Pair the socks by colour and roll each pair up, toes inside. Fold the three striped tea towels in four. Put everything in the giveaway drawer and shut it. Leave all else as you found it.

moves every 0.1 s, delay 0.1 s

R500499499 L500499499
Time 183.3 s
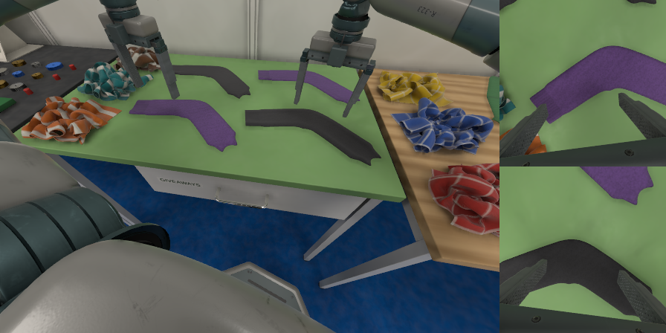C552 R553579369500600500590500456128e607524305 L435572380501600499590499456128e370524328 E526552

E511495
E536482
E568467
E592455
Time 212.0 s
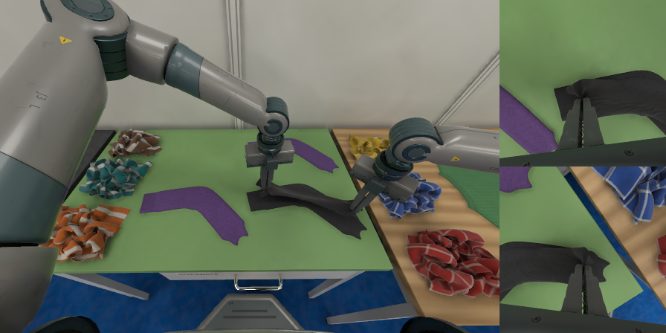C548 R583627324500600500572500430003e658551286 L515627345500600500599500516003e440519340 E500548

R496513492 L497513492e505505501
R497513493 L497513493e504507502
R498512494 L497512494
R498512494 L497513494
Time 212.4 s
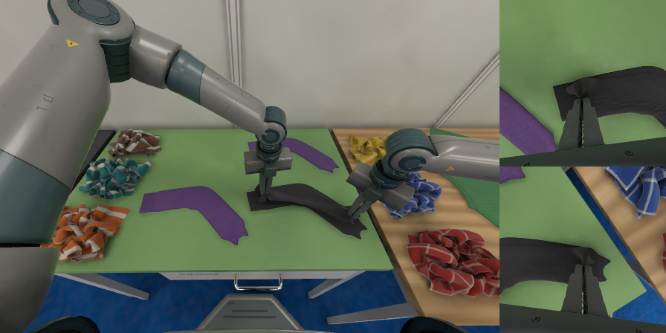C548 R582632321500600500572500430003e658553286 L514632342500600500599500516003e441521340 E500548

R498512495 L498512495
R498512495 L498512495
R498511496 L499511496
R498511497 L499511497
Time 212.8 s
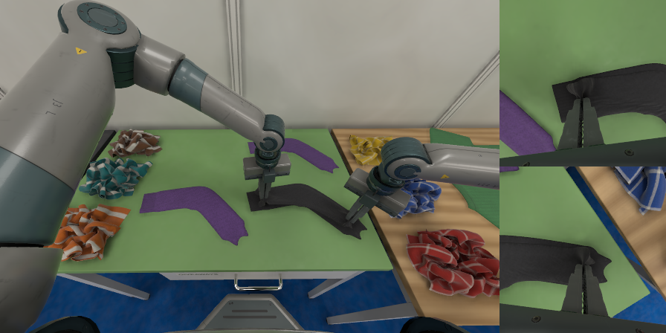C548 R582636320500600500572500430003e658555286 L514636341500600500599500516003e442523341 E500548

R498510497 L499510498
L498507498
R499503499
hold
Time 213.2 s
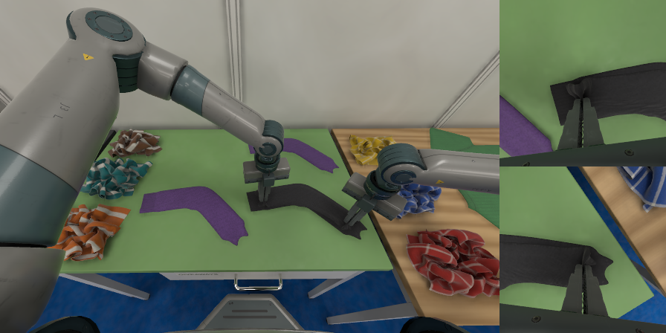C548 R582639320500600500572500430003e658556287 L514639340500600500599500516003e442525341 E500548

hold
hold
hold
R499499499501500500510 L500499499500500500510
R499499499501500500507 L500499499500500500507
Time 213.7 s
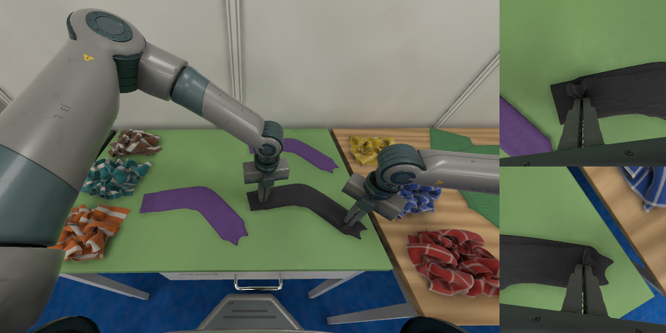C548 R582639320500600500572500430011e658557287 L514639340500600500599500516014e442525341 E500548

hold
L499499499500500500497
hold
L499499499500500500504
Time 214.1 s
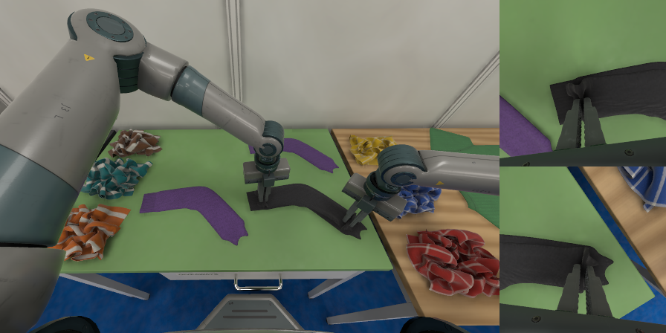C548 R582639320500600500572500430010e658557286 L514639340500600500599500516006e442526341 E500548

hold
hold
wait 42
R499499499500500500510 L499499499500500500510
hold
